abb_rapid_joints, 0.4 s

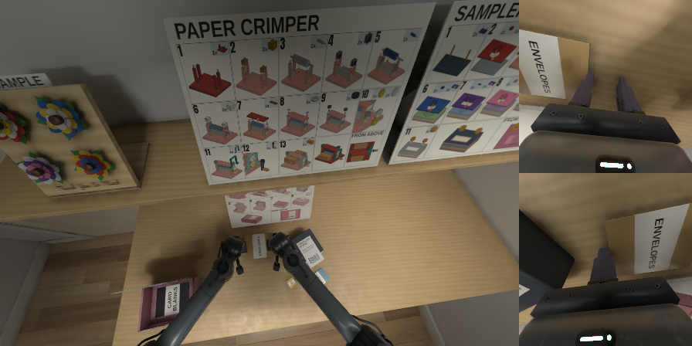R joints -10 10 -38 91 4 -75 31, 297 -80 22, 7 -1 -100, -8 100 -2, 0. L joints -15 9 -33 94 15 -73 25, 282 104 22, 7 1 -100, -9 100 0, 43. Torso joints 733. Base. Head 0 63. Camera 223 0 946, 45 0 -89, 0 -100 0
T_ROB_R: MoveAbsJ [-9.6,10.3,-37.9,91.3,3.9,-74.6,30.8], vmax, fine, tool0;
T_ROB_R: g_MoveTo 0.0;
T_ROB_L: MoveAbsJ [-15.4,8.8,-33.4,94.4,14.5,-73.2,25.5], vmax, fine, tool0;
T_ROB_L: g_MoveTo 42.7;
Set_torso [732.7];
Set_base [0.0,0.0,0.0];
Set_head [0.1,63.1];

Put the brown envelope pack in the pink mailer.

T_ROB_R: MoveAbsJ [-11.9,11.3,-37.0,104.2,3.8,-84.9,30.2], vmax, fine, tool0;
T_ROB_R: g_MoveTo 0.4;
T_ROB_L: MoveAbsJ [-15.5,12.8,-36.9,107.2,17.4,-83.5,26.3], vmax, fine, tool0;
T_ROB_L: g_MoveTo 44.4;
Set_base [-0.1,0.0,0.0];
